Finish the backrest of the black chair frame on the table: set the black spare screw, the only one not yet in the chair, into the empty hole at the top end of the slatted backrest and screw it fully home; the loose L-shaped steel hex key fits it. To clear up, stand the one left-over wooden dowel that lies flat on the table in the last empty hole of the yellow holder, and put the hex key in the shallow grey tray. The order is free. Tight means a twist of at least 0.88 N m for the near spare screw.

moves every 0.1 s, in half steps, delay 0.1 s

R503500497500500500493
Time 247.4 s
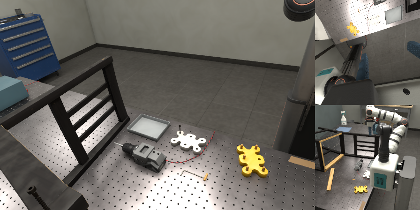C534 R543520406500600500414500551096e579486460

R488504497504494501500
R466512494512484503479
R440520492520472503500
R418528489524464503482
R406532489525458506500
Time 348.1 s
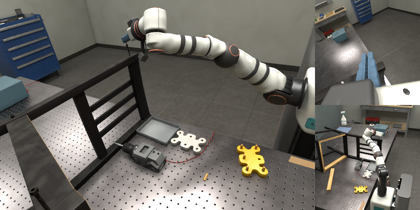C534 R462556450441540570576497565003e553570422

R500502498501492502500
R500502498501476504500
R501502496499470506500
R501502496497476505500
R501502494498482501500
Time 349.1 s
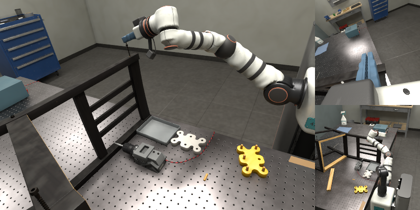C534 R462556450425538554559501581003e558570444

R500494498493442503500
R500494498490422506500
R501494496490414510500
R501496494488410516500
R503498495487410522500
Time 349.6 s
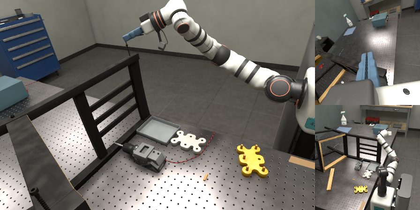C534 R462555450407536496499510599003e558585460

R505498495485422529500
R505500497483440531500
R503500497489466520500
R502500499497490505500
hold
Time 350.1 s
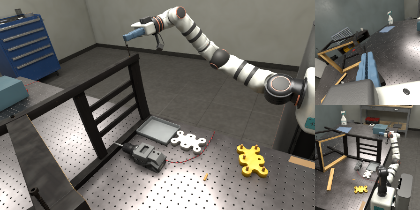C534 R463555449419512442444515582003e559591464

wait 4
R502502499
hold
hold
hold
R505502497
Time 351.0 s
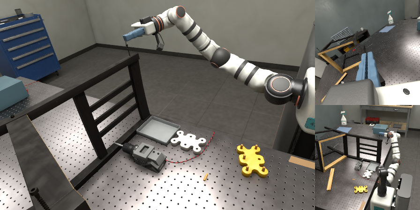C534 R463555450419513443444515582003e560590464

R505504495
R505506497
R507506497502502499500
R502508499506504491500
R503504497509502488500
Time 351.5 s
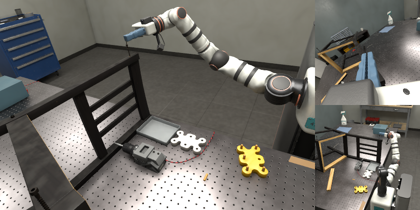C534 R463555450418513444446515583003e559592464

R503502497
hold
hold
R501506496507522489500
R499506496512544482500
